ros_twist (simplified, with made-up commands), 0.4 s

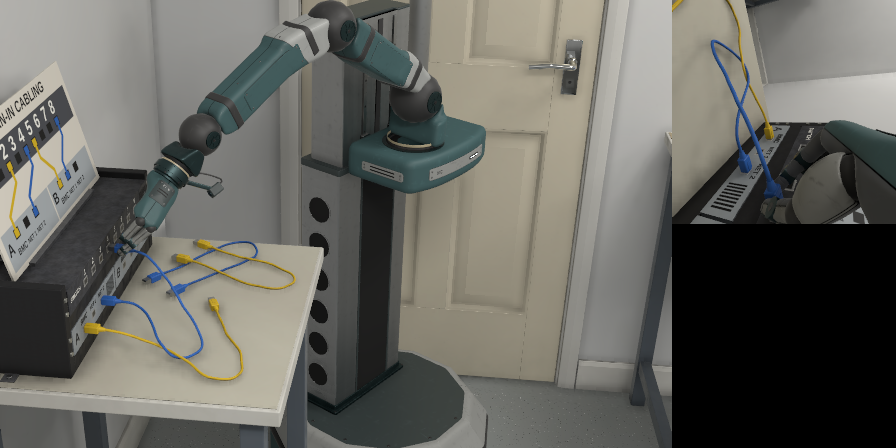R -6 -764 131, -51 -38 -78, 59 -81 1, 3, tips 15 34 124, 16 58 125, 7 46 62. Base. Camera 1274 -1736 949, -57 69 -44, 77 64 1

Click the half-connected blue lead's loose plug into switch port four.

twist: {linear: {x: -0.001, y: -0.008, z: -0.002}, angular: {x: -0.04, y: -0.01, z: -0.03}}
gripper: {position: 0.000}
thumb: {thumb_x: 0.000, thumb_y: 0.000, thumb_z: 0.000}
index: {index_x: 0.000, index_y: 0.000, index_z: 0.000}
middle: {middle_x: 0.000, middle_y: 0.000, middle_z: 0.000}
cmd_vel: {linear: {x: 0.000, y: 0.000}, angular: {z: 0.000}}
